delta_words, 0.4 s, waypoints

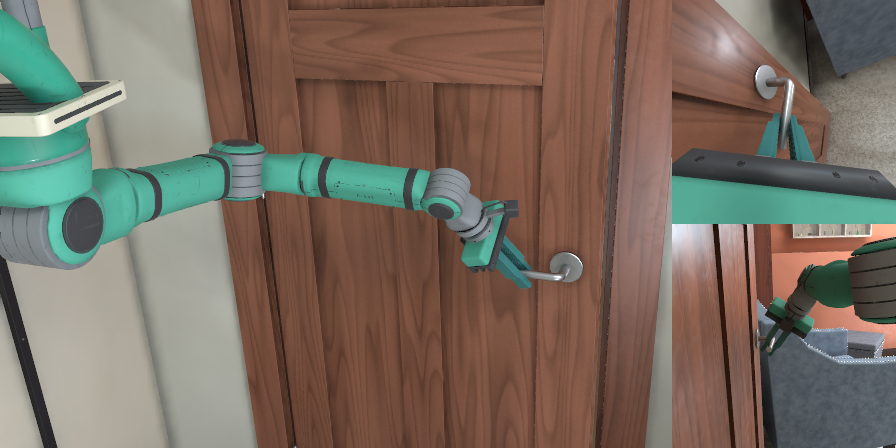R 310 685 1316, 57 77 27, -39 55 -74, 16. Camera 1602, -3 38 92, 100 8 0

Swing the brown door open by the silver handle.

R left 3 near 6 cw 1 close 16
